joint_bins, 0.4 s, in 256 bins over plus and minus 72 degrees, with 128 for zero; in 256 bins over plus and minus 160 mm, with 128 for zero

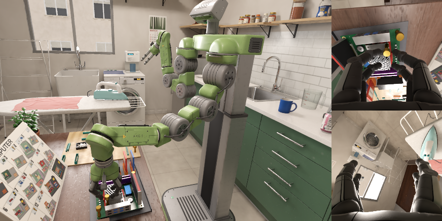R joints 72 -6 96 76 117 152 -3, 222 -631 1238, 24 -75 -62, 74 56 -39, 126, tips 18 -74 147, 18 74 147, -18 74 147, -18 -74 147. L joints 22 32 30 43 63 -139 -151, 596 364 838, -1 -18 -98, 100 -8 1, 23, tips 19 20 147, 18 -20 147, -18 -20 146, -18 20 146. Torso joints 651. Base. Camera 578 986 1381, -28 -90 -34, -96 29 4

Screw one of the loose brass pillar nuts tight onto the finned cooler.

128 128 128 128 128 128 128 255 128 128 128 128 128 128 128 128 128 128 128 128 128 124 134 128 128 129 143 48 128 128 128 128 128 128 128 128 129 128 128 128 128 128 128 128
